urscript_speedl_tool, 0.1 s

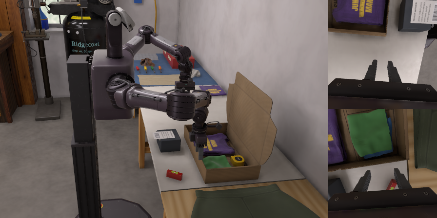R 197 783 1157, 7 100 1, 10 0 -100, 58. L 149 710 1585, 3 99 -13, -99 1 -17, 26. Base. Camera 902, 2 43 90, 100 -4 0

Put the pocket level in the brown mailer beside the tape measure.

speedl(in_tool([-0.211, 0.047, 0.044, -0.01, 0.02, 0.08]), a=5) # right
rq_move(121) # right
speedl(in_tool([0.003, 0.000, 0.000, 0.00, 0.00, 0.00]), a=5) # left
rq_move(195) # left
set_base([0.000, 0.000, 0.00])
